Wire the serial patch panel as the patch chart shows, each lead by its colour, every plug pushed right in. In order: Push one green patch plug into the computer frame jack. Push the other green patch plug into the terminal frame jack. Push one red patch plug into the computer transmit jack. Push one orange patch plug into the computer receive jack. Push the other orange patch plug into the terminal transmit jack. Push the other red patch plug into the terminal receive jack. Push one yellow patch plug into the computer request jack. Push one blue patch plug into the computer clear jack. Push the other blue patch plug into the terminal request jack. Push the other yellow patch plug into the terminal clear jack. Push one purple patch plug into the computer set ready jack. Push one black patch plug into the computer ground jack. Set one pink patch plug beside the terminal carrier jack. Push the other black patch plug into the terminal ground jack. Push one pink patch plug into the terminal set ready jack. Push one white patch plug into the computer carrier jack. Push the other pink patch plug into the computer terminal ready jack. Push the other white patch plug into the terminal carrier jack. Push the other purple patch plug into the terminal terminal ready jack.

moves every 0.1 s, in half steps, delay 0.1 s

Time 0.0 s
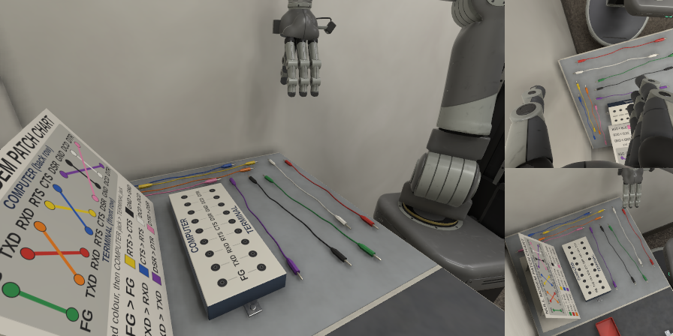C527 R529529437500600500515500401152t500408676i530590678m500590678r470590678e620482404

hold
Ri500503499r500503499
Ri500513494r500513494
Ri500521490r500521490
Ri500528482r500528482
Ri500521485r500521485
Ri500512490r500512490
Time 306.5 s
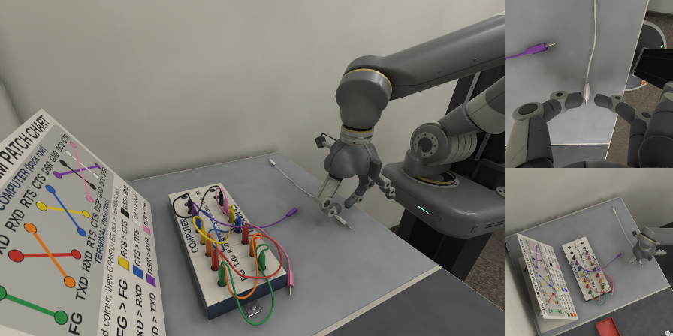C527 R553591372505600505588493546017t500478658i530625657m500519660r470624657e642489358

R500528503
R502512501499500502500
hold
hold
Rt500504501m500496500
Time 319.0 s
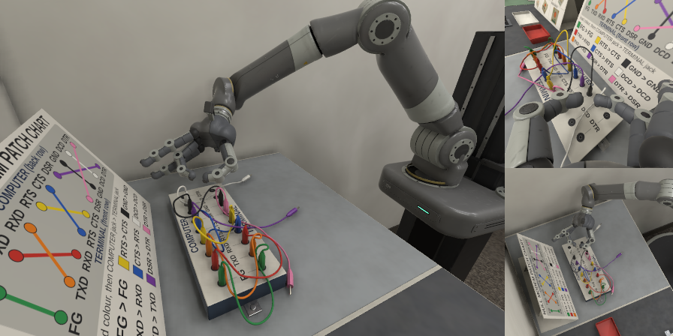C527 R472573377481556419402496521015t500479658i530621660m500518660r470620661e571492408

R556478494551520488500t500498500m500503500r500505496
R553484492548526488500m500502500
R553486489545528486500t500497500m500503500
R552488486542530483500
R552492483540532482500m500502500r500502498
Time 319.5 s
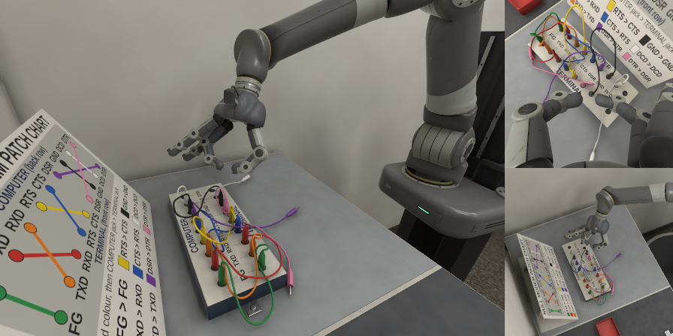C527 R487567375477585452407495536019t500478658i530625657m500520660r470623659e598477398

R555492478536536481500t500497500m500503500e546492464
R559494474529542484500e543494465
R565498468517548490500t500495500m500505500
R569502463506552495500t500497500m500502500
R568504458501554498500t500494500m500505500
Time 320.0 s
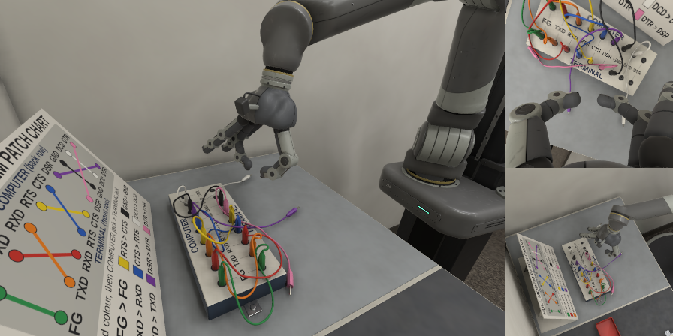C527 R504565370480597489428493569027t500474658i530625657m500525660r470623659e613474392

R563508451503554500500t500498500m500502500r500503497
R559514446501554498500t500494500m500506500
R555520441500554500500t500498500m500502500
R548528431500554500500t500493501m500506500
R539536419500552500500t500498500m500501499
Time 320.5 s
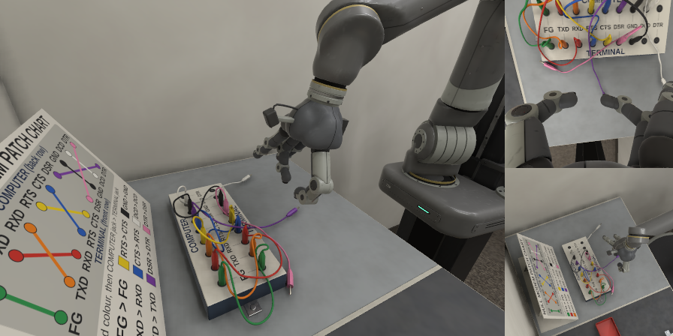C527 R522568356478598500473493596039t500468658i530625657m500530661r470623659e623472394

R515546412500544500500t500494503m500506503
R492556413500534500500
R478554435500520500500
R474544461
R481522486
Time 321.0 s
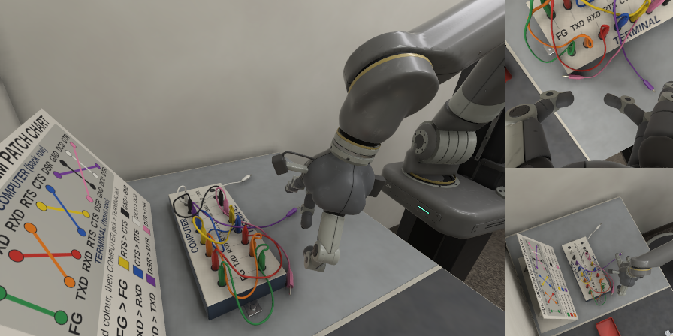C527 R525580336479597509509493599049t500463660i530625657m500536663r470622659e623482368

Rt500499500
hold
hold
R499500502
hold
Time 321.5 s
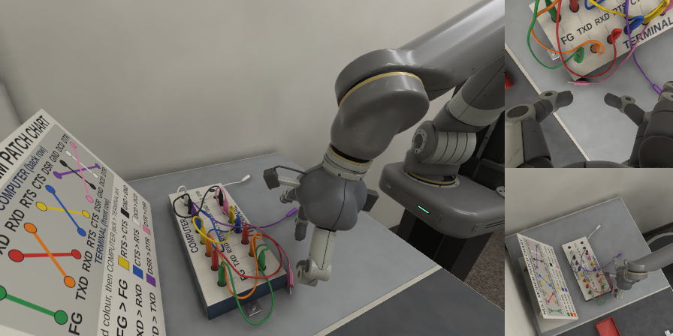C527 R522584332479597509510493599052t500461661i530625657m500536664r470622659e621484365

R492506501
R476520500500498500500
R465538497
R468552494500498500500
R478552496
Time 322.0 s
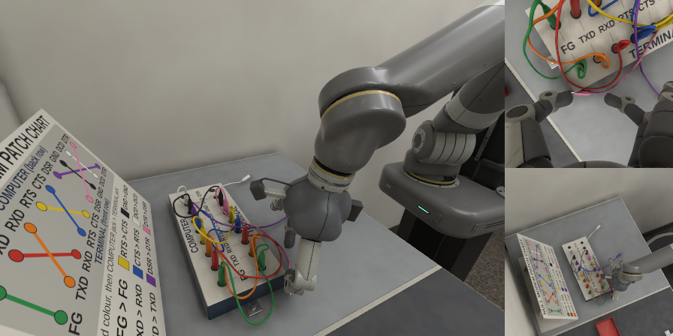C527 R516590332479597509508493599052t500461661i530625657m500536664r470622659e617487362

R490538497
R498520499
R500508500
hold
Rt500498502
hold
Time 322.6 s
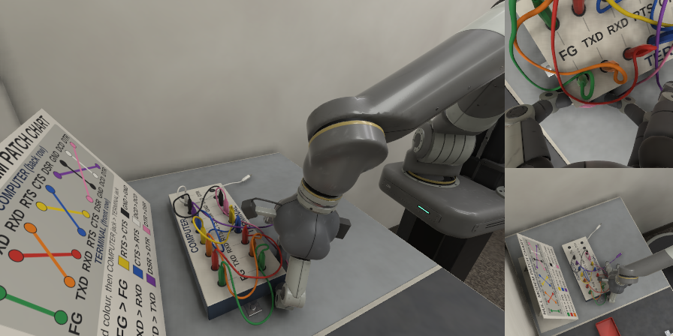C527 R514597331479597508508494599051t500462659i530625657m500537664r470622659e613491358

R503508502500500500500t500498503
R505510504t500498503
R512510507500500500500t500501501m500498500r500502498
R526512512501498498500t500504499i500498502m500494498r500500499
R539512518503494500500t500510497i500495504m500485495r500498502
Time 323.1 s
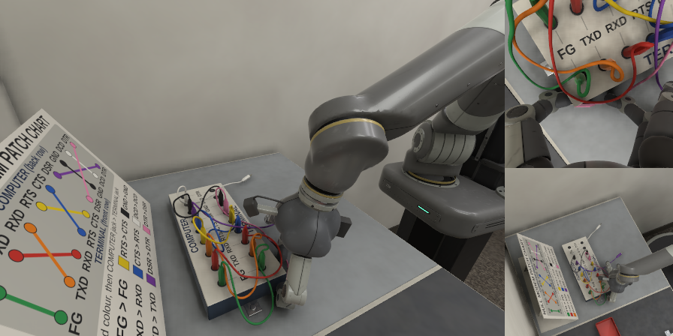C527 R515597332478597506508496600050t500462660i530625657m500536663r470622659e614489360

R539510521504488501500t500517494i500493506m500474489r500496503
R538506523506482499500t500519493i500492507m500474485r500494504
R535504520504476498500t500500501i500504496m500505501r500506494
R535502520504470498500t500495503m500514506r500510491
R532504524501468498500i500505496r500513488
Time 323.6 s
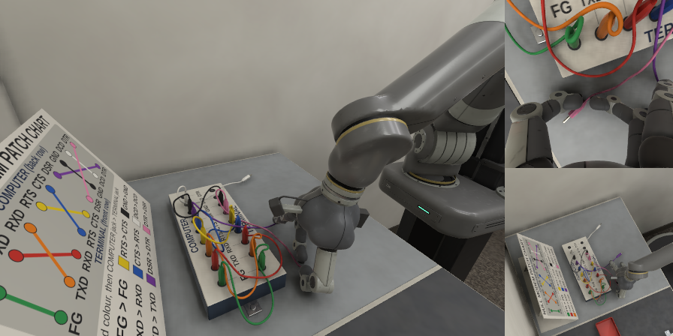C527 R525598336478597506491492599016t500476655i530618663m500515655r470615665e619484366

R530500524500466500500t500499502i500506495m500504503r500510491
R530502524503466500500i500503497r500504497
R524494518503474500500i500505496r500503497
R512478507501492498500t500501502r500503497
R503468500501512498500t500502500i500502498m500498499r500502498
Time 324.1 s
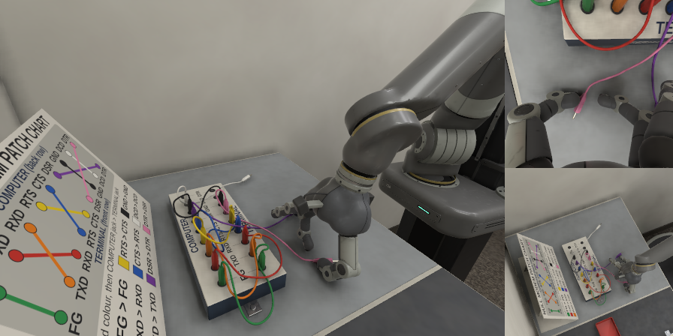C527 R532597342477597501465491593028t500473657i530623658m500525660r470623659e622477378

R502474497501534496500t500504499i500497502m500495498r500498502
R504484498500548493500t500501499i500500499m500498499r500501500e509516464
R504488498501552491500t500505498i500496503m500492497r500495504
R504490498501552491500t500499500i500503498m500499500r500501499
R503490500499552492500t500504499i500499501m500494498r500498501
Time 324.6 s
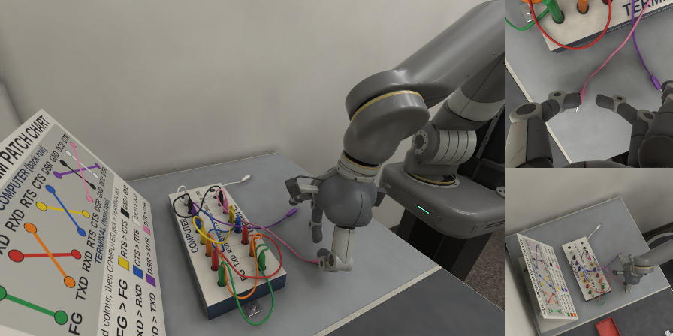C527 R533591341483598508496491600022t500475657i530622658m500521659r470623658e624479374

R504492498498552493500t500499501i500502498m500501502r500505495
R504492498498552493500t500500501i500501499m500503502
R506492499496552492500t500500501m500503502r500505496
R504490501495552494500m500502501
R506490499495552494500t500501500m500499500r500505495
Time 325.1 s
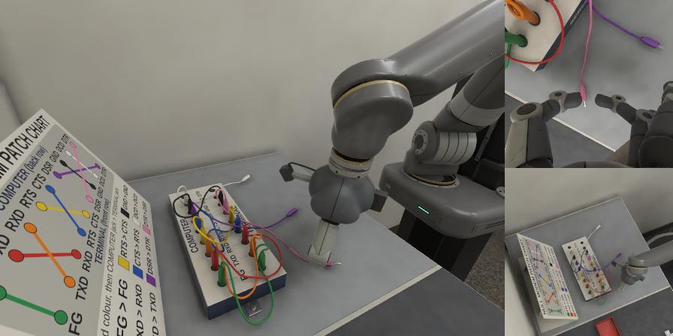C527 R534588341497599511550492586020t500477658i530625657m500520660r470620661e623483366

R507490498494550495500m500499500r500504496
R508490499495544496500t500501500
R510486500497530498500r500505496
R508488499497518498500
R506494499
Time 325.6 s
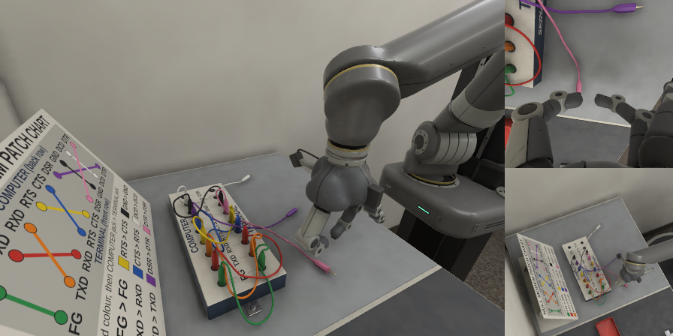C527 R537585340503600506579494561018t500478658i530625657m500520660r470621660e624485364

Rr500501499
hold
hold
R500488497500492500500t500498500m500502500
R498478493500484500500
R493484482500476500500
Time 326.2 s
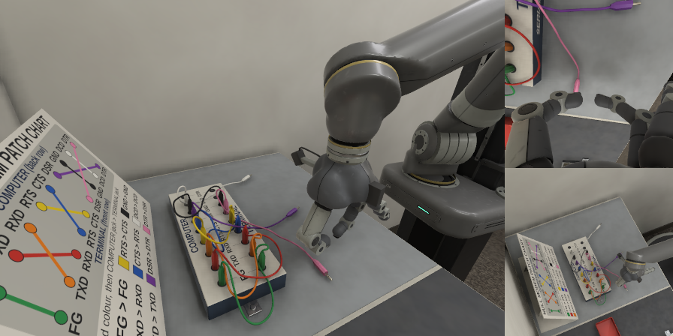C527 R537584340504600505579494561019t500478658i530625657m500520660r470625657e624484365

R487498473500470500500
R490514480501474498500
R496522495500482500500
R500514500500490500500
hold
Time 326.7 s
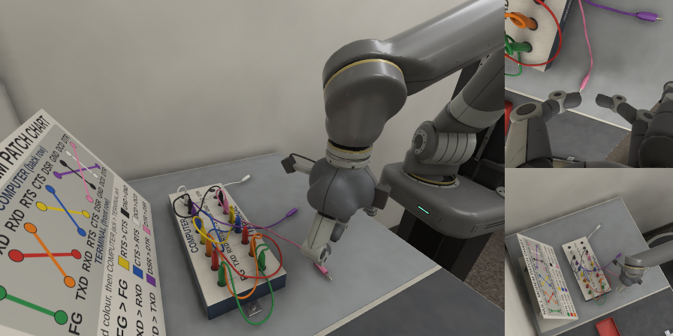C527 R535584336503600507563493577022t500476658i530625657m500521660r470625657e621485364

hold
R494518505499502502500
R489536509
R489552509500502500500
R490558507500502500500
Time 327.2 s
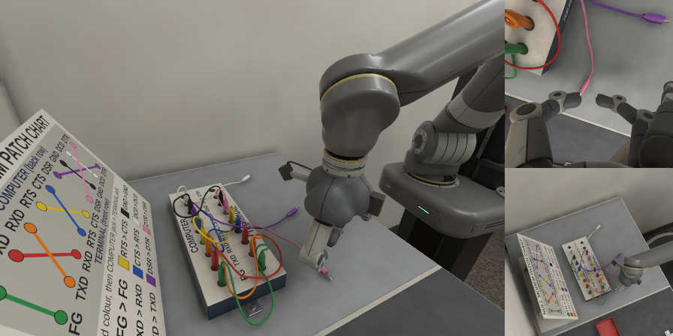C527 R534589337503600507563493578022t500476658i530625657m500521660r470625657e620486362

R494546505500502500500
R498526503
R499510502
R500506503
hold
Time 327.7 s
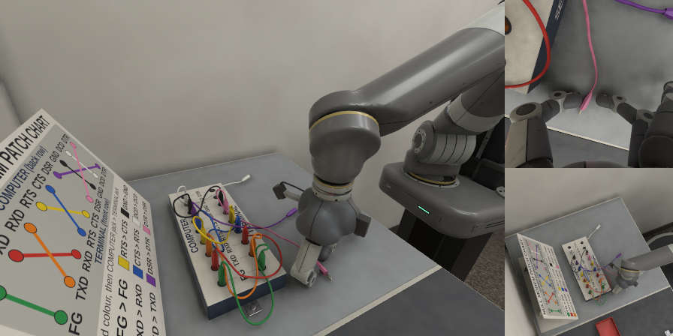C527 R532598337503600506564493577022t500476657i530625657m500521660r470625657e617490358

Rt500504501m500496500
Rt500505501
Rm500496500
Rm500496500
Rt500503501m500496500
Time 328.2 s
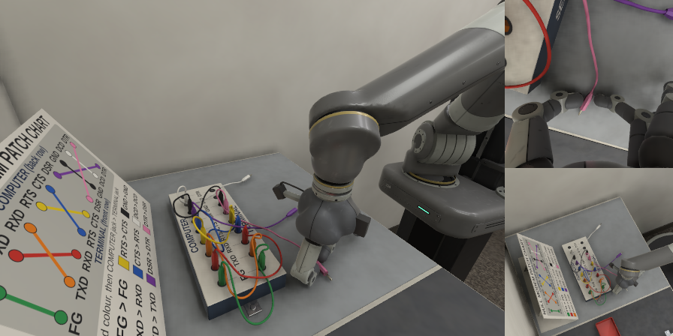C527 R532598337503600506564494577015t500479657i530625657m500518660r470625657e617489359

Rm500496500
Rt500498501m500496501
Rm500496501
Rt500500501m500499499
Rt500503499i500496503m500497497r500497502
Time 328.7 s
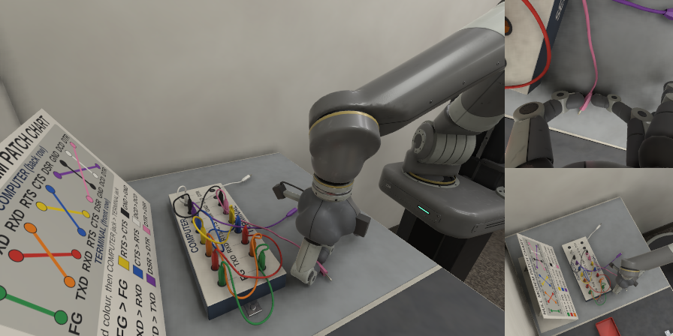C527 R532598338503600506564494577010t500480657i530625657m500513660r470625657e617489359

Ri500493506r500495505
Ri500493506m500496498r500493506
Rt500503500i500494505r500492506
Ri500492506m500497500
Rm500498500r500495503
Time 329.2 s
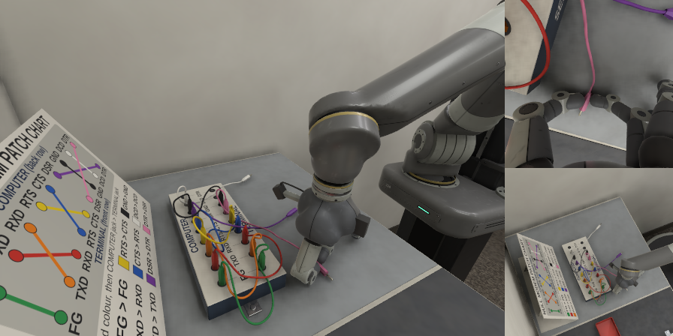C527 R532598338503600506564494577007t500481656i530618663m500511658r470618663e617490358

Rt500503500r500496503
Ri500497502m500497499
hold
hold
hold
R500494503i500501499
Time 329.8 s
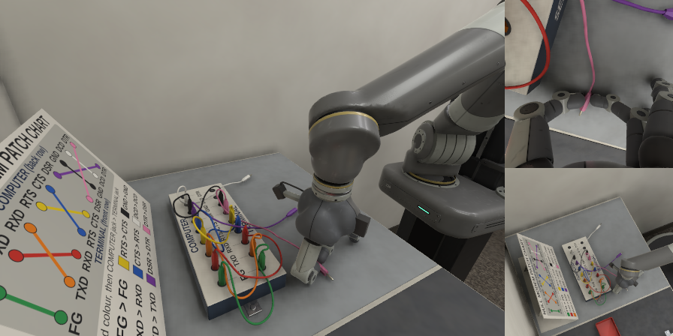C527 R532598338503600506564493577007t500481657i530611668m500512659r470612667e617490358

R498482503i500502498r500501499
R488456506500494500500t500503499i500503498m500497499r500502498
R477432511500488500500t500503499i500501499m500496499r500501499
R466416520500472500500t500504499i500499501m500495498r500499501
R456406523501456498500i500497502m500494498r500497502
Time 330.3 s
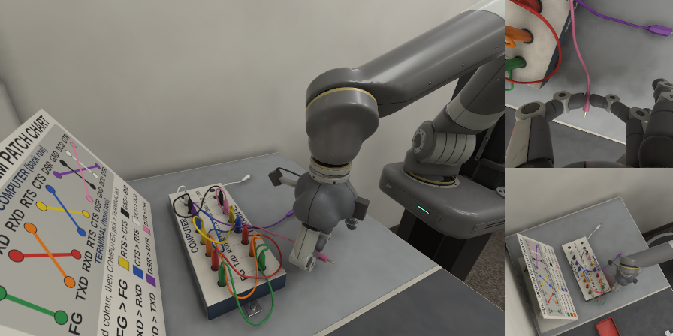C527 R530589339503600506560493580004t500483657i530613666m500511659r470613666e617487362

R452408525501450498500t500505498i500497502m500493497
R455416524501448498500t500506497i500497502m500492496r500497502
R459422522500446497500m500491495
R456426523500446497500t500507497i500498502m500490495r500498501
R456430523501448498500
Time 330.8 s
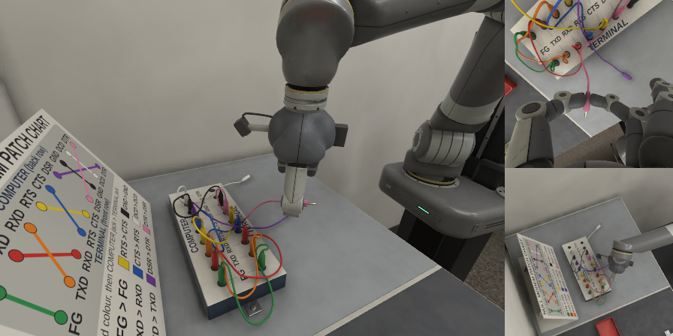C527 R518565346500600508516493598003t500484657i530609668m500510660r470609669e610483372

R459432522500448500500t500508496i500497502m500488494r500497502
R459434522500448500500
R456436523500448500500t500509495m500486492r500497502
R454438523500446497500i500497501m500485492r500496502
R451438526500446497500t500510494i500496502m500485491r500496502
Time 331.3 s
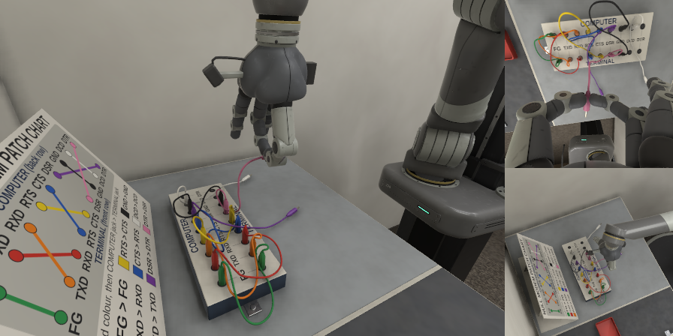C527 R505545352497600507466492594003t500484658i530606671m500510661r470606671e601483378

R445442532500448500500
R440448535500448500500t500511494i500496502m500483490r500497502
R432466539496448502500t500511493i500496502m500483489r500496502
R425490542490450507500
R434518543479458515500t500512492i500496502m500481488r500496502e486494532
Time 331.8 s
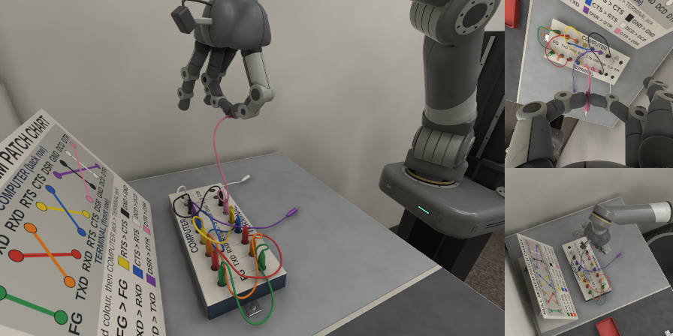C527 R489531361494600504424493565003t500484658i530601673m500510661r470601673e585489382

R446540537469466519500
R455552531459476522500i500496502r500496502
R460558531452486525500
R464560529450496525500
R467560525449500522500
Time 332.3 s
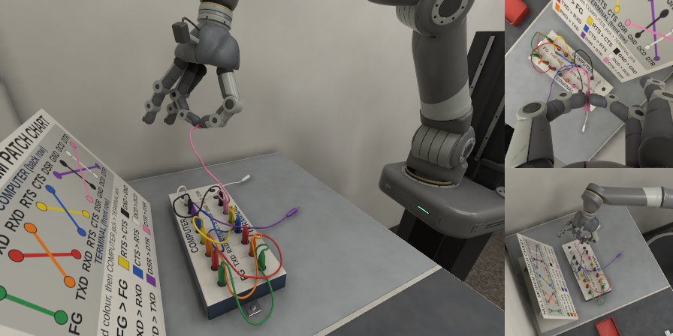C527 R474541370480594471409494541003t500484658i530596675m500510661r470596676e586484395

R468562526449502522500
R468564526449502522500
R468566526449502522500
R464574526449502522500
R462584525450502521500
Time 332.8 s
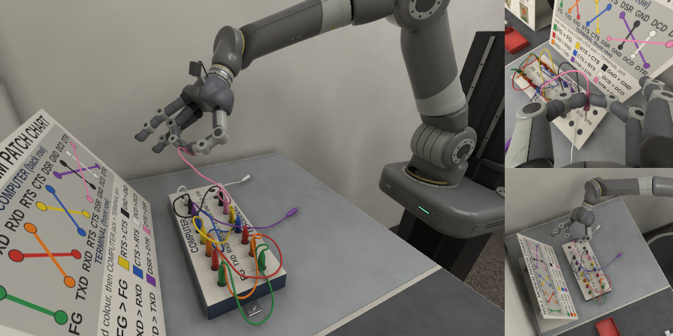C527 R464557376464564432410495543003t500484658i530596676m500510661r470595676e582484409

R463588520454502519500
R473578510472504512500e438554524
R484556501
R495526494
R498510499
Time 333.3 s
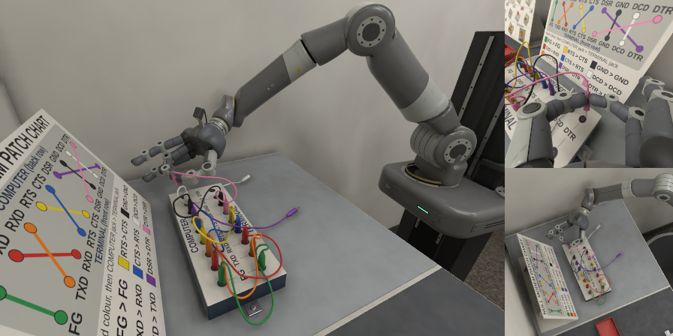C527 R456576380457535417411496545003t500484658i530596676m500510661r470595676e565497417

hold
hold
hold
hold
R505514496500496500500t500512493i500499501m500483490r500499500
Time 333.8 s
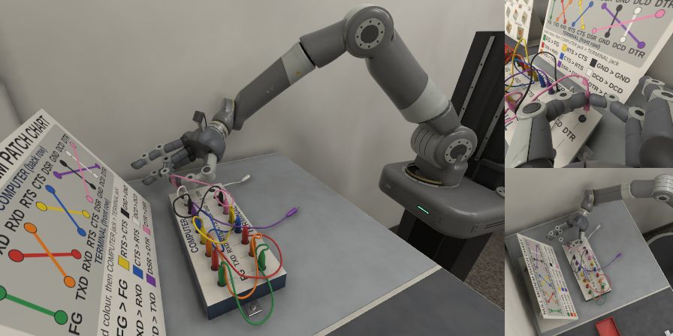C527 R455578380456535417411496545003t500484658i530596676m500510661r470595676e565498417

R508524493500490500500t500510493m500485491
R504522495t500509494m500486492
R500512497t500509495i500499500m500487493
R500508500t500508495m500488493
R502510501m500489494
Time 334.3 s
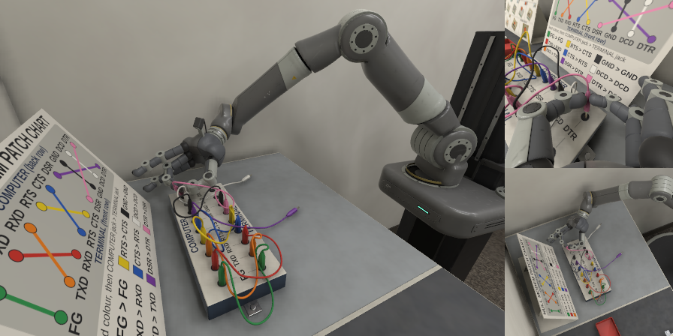C527 R456581378460535415409496541003t500484658i530595677m500510661r470594676e562500418

R504508505
R506506509t500507495m500490494
R506506512t500507496
R505506514
R503506512
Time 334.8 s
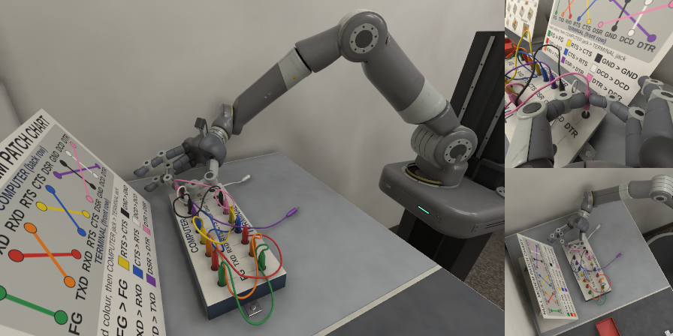C527 R457582379460535415409496541002t500484658i530594676m500510661r470594676e562500418

R503504512m500491495
R505504514m500490495
R505506514m500491495
hold
R501504506
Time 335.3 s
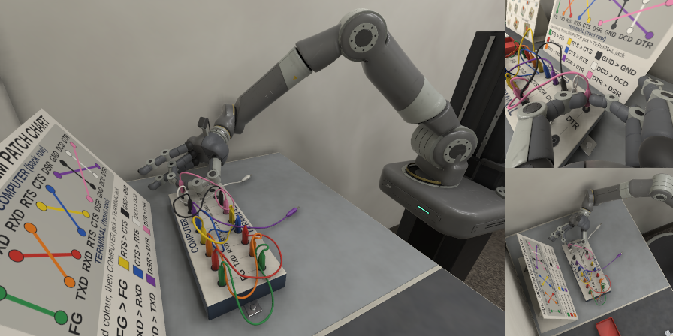C527 R458582382460535415409497541003t500484658i530594676m500510661r470594676e563500420

hold
hold
R500504507500502500500
R501504508500504500500
R503504510501506498500
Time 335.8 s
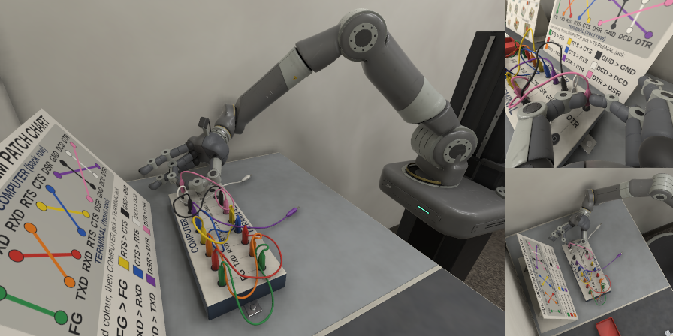C527 R458582382460535415409497542003t500484658i530594676m500510661r470594676e563500420

R504500505500506500500
R502496501
R500492500
R500494497
R499498494
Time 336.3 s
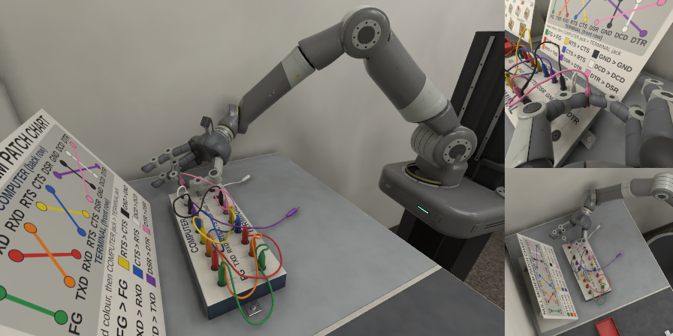C527 R459582384457535417411497545002t500484658i530594676m500510661r470594676e565498420

hold
hold
hold
R499498494492504504500
R498498489481506509500
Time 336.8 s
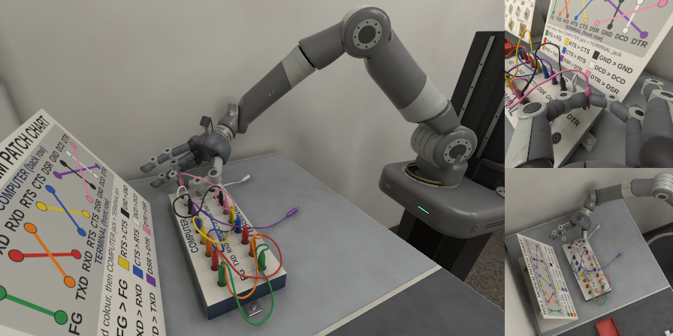C527 R458581383456534417411496545002t500484658i530594676m500510661r470594676e565498419

R497504490482506507500
R498506496488504506500
R500502497
R500500500497502500500
hold
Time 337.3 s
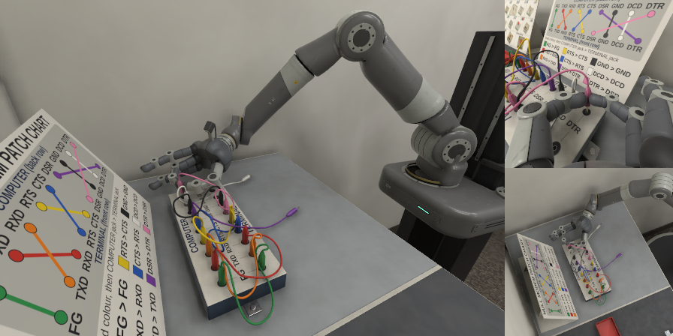C527 R458582381451522415413497549002t500484658i530594676m500510661r470594676e563500422

R500498500500500500500
R500500500
R501502498
R500504497
R500506497
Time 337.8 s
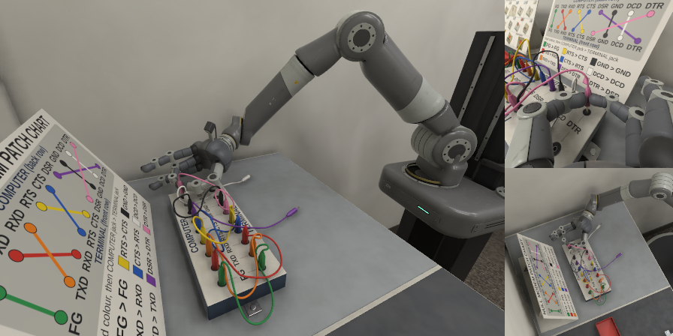C527 R458582381451522416413497550002t500484658i530594676m500510661r470594676e563500422

R500506500
hold
R502502501
R503502502
R502502507t500507495m500491496
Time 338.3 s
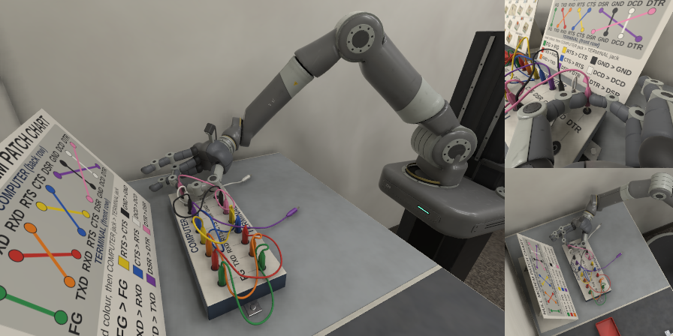C527 R458583381451522416413497549002t500485658i530594676m500510661r470594676e562500422

R504502508
R506502509
hold
R499502504
R499502502
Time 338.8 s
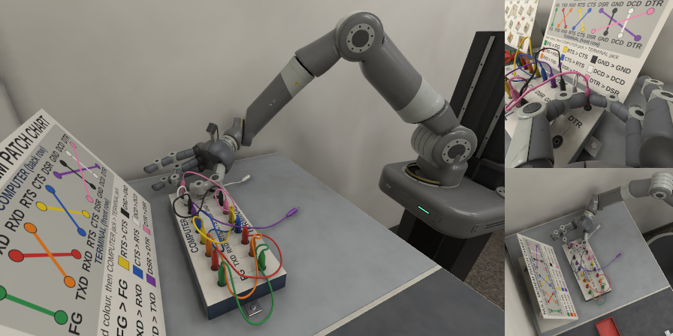C527 R459583382451522415413497549003t500484658i530594676m500511662r470594676e562500422

hold
hold
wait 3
R499502502
R498502503
R498504503
